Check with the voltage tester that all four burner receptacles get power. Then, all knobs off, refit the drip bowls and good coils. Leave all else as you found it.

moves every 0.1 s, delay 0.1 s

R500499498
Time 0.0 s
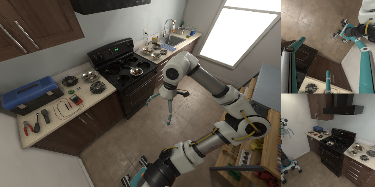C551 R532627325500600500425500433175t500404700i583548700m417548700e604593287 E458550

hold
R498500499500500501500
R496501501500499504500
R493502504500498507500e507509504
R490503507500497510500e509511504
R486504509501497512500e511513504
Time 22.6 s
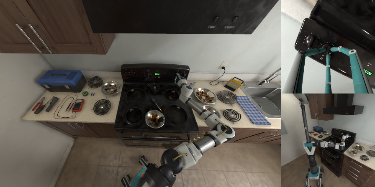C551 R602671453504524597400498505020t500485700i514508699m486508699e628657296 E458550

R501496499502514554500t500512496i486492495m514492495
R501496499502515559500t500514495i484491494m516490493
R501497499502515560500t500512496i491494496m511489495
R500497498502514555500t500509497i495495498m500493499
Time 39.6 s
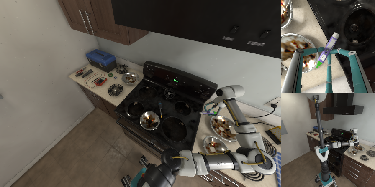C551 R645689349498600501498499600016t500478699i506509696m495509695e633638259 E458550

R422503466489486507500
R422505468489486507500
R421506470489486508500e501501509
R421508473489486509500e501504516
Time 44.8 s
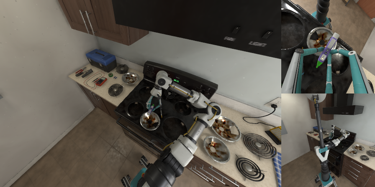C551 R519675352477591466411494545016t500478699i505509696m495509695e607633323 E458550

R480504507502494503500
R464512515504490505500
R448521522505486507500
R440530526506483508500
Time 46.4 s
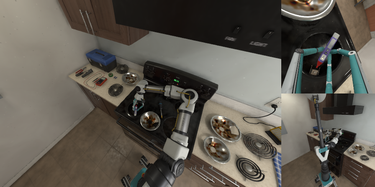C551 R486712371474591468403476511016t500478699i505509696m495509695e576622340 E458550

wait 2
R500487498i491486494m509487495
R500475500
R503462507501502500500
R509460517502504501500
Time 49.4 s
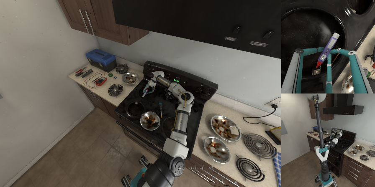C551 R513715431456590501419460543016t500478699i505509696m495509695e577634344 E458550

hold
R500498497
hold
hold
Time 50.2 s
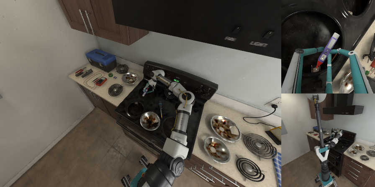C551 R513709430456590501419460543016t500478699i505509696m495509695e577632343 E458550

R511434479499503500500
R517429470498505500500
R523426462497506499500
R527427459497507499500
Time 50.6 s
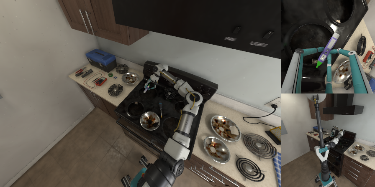C551 R517687424456590502421460547016t500478699i505509696m495509695e583626338 E458550

R532431456496508499500e532494476
R537436454496509499500e533500475
R544442452495510499500
R549449451495511499500
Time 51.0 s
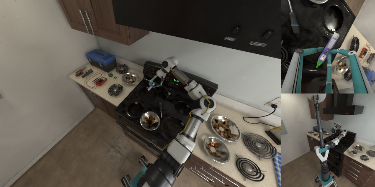C551 R528664410456590503426462556016t500478699i505509696m495509695e596624328 E458550

R555460451494511499500e531538487
R558471453494512499500e526553494
R549484463495510499500e516550500
R534494475496507499500i490488495m510489495e509532500
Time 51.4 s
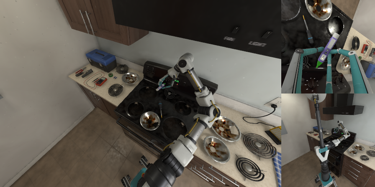C551 R546651394457590505435465568016t500478699i505509696m495509695e608636323 E458550

R522501483e507514496
R516502486497503499500e509503491
R517502486498503499500e512500486
R517502487498503499500e515494480
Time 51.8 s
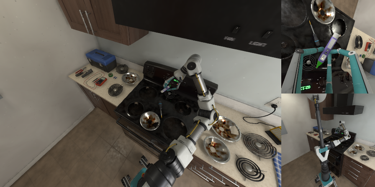C551 R554650389458590505438467571016t500478699i505509696m495509695e611645321 E458550

R517503488499503499500
R517503488499503499500
R522507487498504500500e518484468
R536517481497506500500e525474448
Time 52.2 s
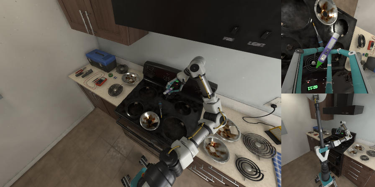C551 R560653385459591505441469575016t500478699i505509696m495509695e616642314 E458550

R551529476497509500500e529475434
R560541473497511500500e528485433
R560551476497511500500
R555561482496509500500
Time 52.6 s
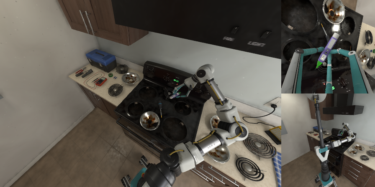C551 R577663378459591506450472582016t500478699i505509696m495509695e625634294 E458550

R551566486497508499500
R547569490497507499500
R542570492498506499500
R531567495498505499500
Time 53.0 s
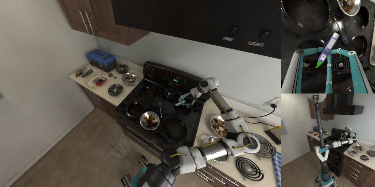C551 R595687374459591506458475587016t500478699i505509696m495509695e631637279 E458550

R521561497
R512547499
R507533500
R505519501
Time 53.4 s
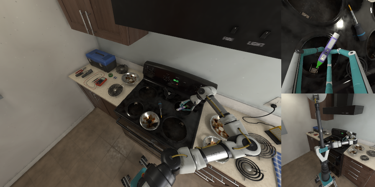C551 R602707373460591506461476589016t500478699i505509696m495509695e632641275 E458550

R504510501
hold
hold
hold
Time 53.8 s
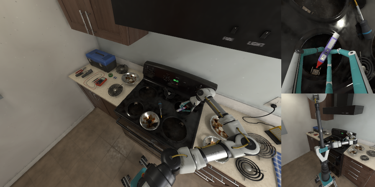C551 R604712374460591506461477589016t500478699i505509696m495509695e632641276 E458550

R499498499
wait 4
R499499500
R498499500
hold
hold
hold
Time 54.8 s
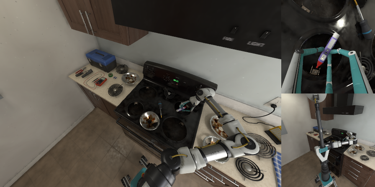C551 R603712374460591506461477589016t500478699i505509696m495509695e632642276 E458550

R500486499
R500472498
R500455492500501500500
R500445483500503499500
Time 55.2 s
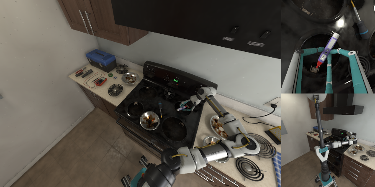C551 R603706374460591507461476589016t500478699i505509696m495509695e632641276 E458550

R501439468499505498500
R504436454499507496500e500483463
R512436445498510495500
R522438444498513494500
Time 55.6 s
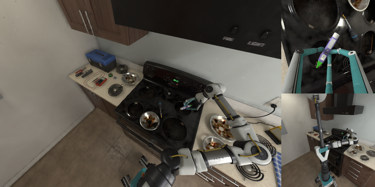C551 R604686363464593509466478591016t500478699i505509696m495509695e632635267 E458550

R538446451498516493500
R553455460498518492500
R568471477498518491500
R576486492498518491500
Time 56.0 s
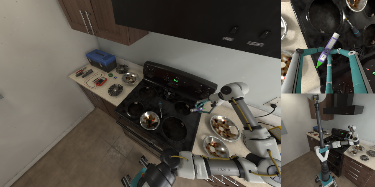C550 R619669348474596513482482597016t500478699i505509696m495509695e630627252 E458550

R579503508499517492500
R578514519499516493500
R575523527500514493500
R572529532500512493500
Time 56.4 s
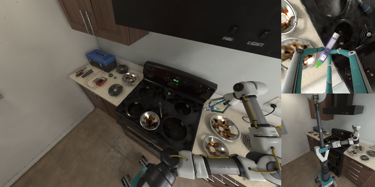C550 R647670351485598516501484599016t500478699i505509696m495509695e629625253 E458550

R568534537501510494500
R565537540501509494500
R562540542501508495500
R557543543501508495500
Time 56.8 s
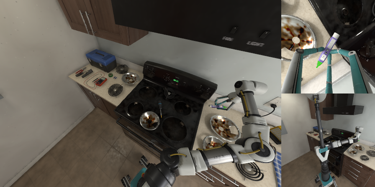C551 R671681363492598517512484598016t500478699i505509696m495509695e630629269 E458550

R546546537501506496500
R534549530501504496500
R521549520
R511545513
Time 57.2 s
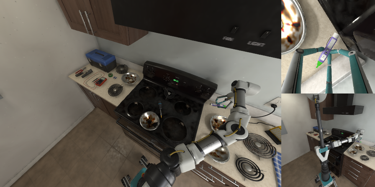C551 R687697374496598518518483597016t500478699i505509696m495509695e626637292 E458550

R503536507
R500525503
R498513500
Rt500515496i492491496m507491497
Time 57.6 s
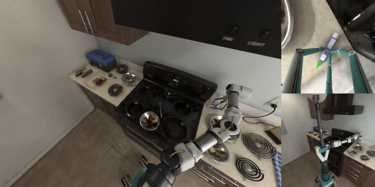C551 R690709378497598518518482597016t500478699i505509696m495509695e625644298 E458550

Rt500505499i497497499m503497499
R497498497t500499500i501500500m499500500
Rt500499500i501500500m499501500
Rt500499500i502501500m498501500
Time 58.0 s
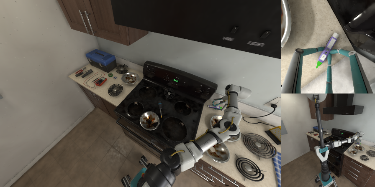C551 R690711378498598518518482597019t500476699i506510696m494510696e625645298 E458550

Rt500499500i502501500m498501500
Rt500495500i508503501m492503501
Rt500493500i513504502m488503502
Rt500496500i512503502m488503502
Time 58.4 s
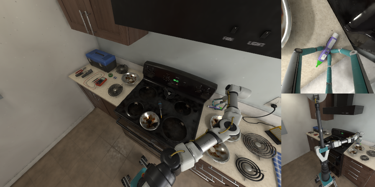C551 R690711378498598518518482597026t500474699i510512697m490512696e625645298 E458550

Ri508501502m491501502
Rt500501500i504500501
R497498497i503500500m497500501
Ri502500500
R497496497t500501500
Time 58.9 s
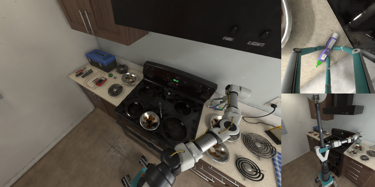C551 R690711378498598518518482597044t500470699i524514699m476514699e626645298 E458550

R497495497
R497490496
R498484495
R498478493
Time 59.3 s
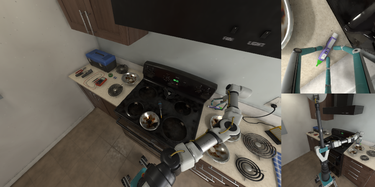C551 R690709378498598518518482597044t500471699i524514699m476514699e626644298 E458550

R498475492
R497476492
R497479493
R497486495
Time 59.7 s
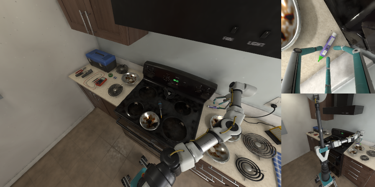C551 R691701376498598518518482597044t500471699i524514699m476514699e625641298 E458550

hold
hold
hold
hold
hold
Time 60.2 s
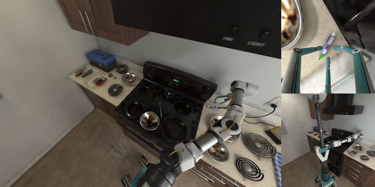C551 R691698376498598518518482597044t500471699i524514699m476514699e624640298 E458550

R496499496
R495499496e497500505
hold
hold
R496499497
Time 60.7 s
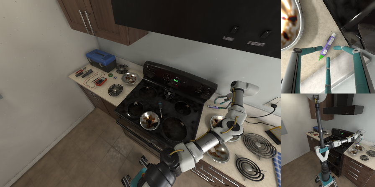C551 R690698375498598518518482597044t500471699i524514699m476514699e625639297 E458550

R497499497
hold
R496497495
R492496489
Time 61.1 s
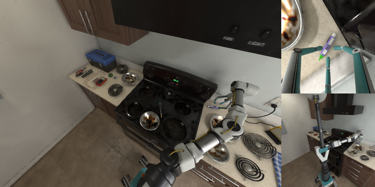C551 R690698375498598518518482597044t500471699i524514699m476514699e625639296 E458550

R486494480
R479491469
R474490461
R472489457
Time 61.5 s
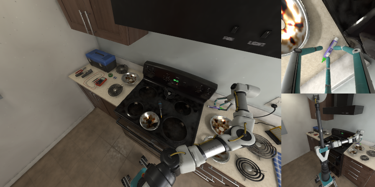C551 R687697370498598518518482597044t500471699i524514699m476514699e629636284 E458550

R474491459
R479492467
R485495478
R491497488
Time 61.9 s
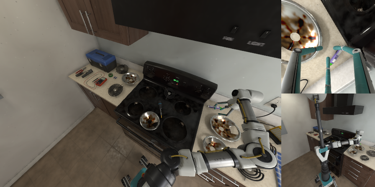C551 R678694357499598519518482597044t500471699i524514699m476514699e631633263 E458550

hold
hold
hold
hold
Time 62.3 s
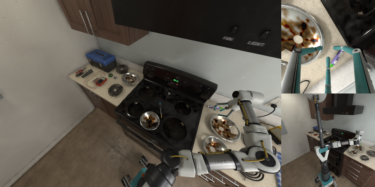C551 R676694354498598519518482597044t500471699i524514699m476514699e631633260 E458550

hold
R499498500
R500498501
hold
hold
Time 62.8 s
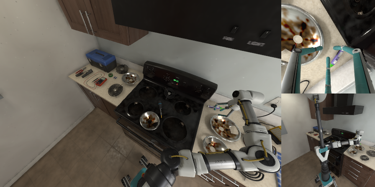C551 R676693355498598519518482597044t500471699i524514699m476514699e631633260 E458550

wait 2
R499497499
R499492499e503497506
R500483499e506492504
R500474499e508485503
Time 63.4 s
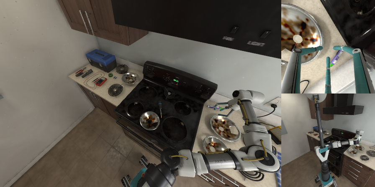C551 R677693355498598519518482597044t500471699i524514699m476514699e631632261 E458550

R500468498e508481504
R499466499500500500500e507479505
R498467500e506479505
R498469500e506479505
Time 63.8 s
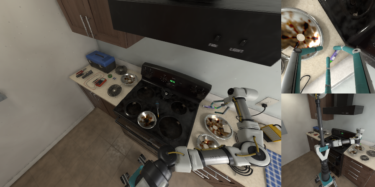C551 R671693361498598519518482597044t500471699i524514699m476514699e628635266 E458550

R498471499e506479505
R498471500e505478505
R498470500e505477506
R498473500e504478506
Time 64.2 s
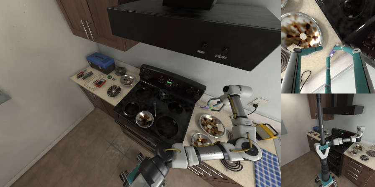C551 R666692367497598519518482597044t500471699i524514699m476514699e625637271 E458550

R498479500e504481505
R497488500
hold
R498498500
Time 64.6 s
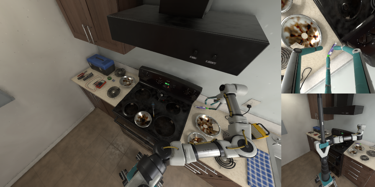C551 R662694371497598519518482597044t500471699i524514699m476514699e623638274 E458550

hold
hold
hold
hold
B504504492
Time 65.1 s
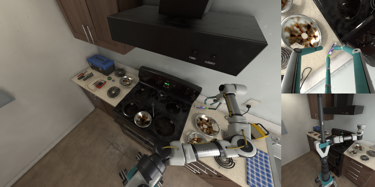C551 R662694371497598519518482597044t500471699i524514699m476514699e623638274 E458550

B512511477
B521520459
B529527444
B534532434
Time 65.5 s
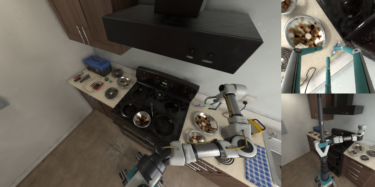C551 R661695370497598518518482597044t500471699i524514699m476514699e619638270 E458550

B537534430
B536533431
B532528438
B526522450
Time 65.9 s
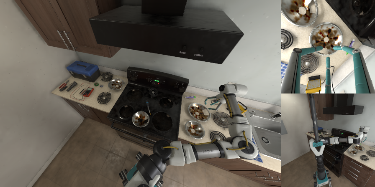C550 R661693370498598519518482597044t500471699i524514699m476514699e623638273 E458550

B517514467
B508507485
hold
hold
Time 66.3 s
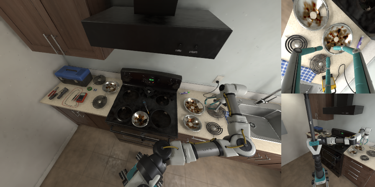C550 R664693372497598519518482597044t500471699i524514699m476514699e625639277 E458550

hold
hold
hold
hold
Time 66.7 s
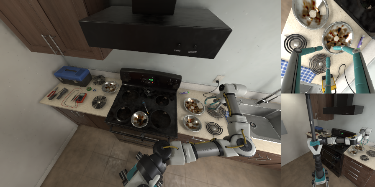C551 R662694371497598519518482597044t500471699i524514699m476514699e623638275 E458550

hold
hold
hold
R490499506504498498500t500502500i498499500m501499500
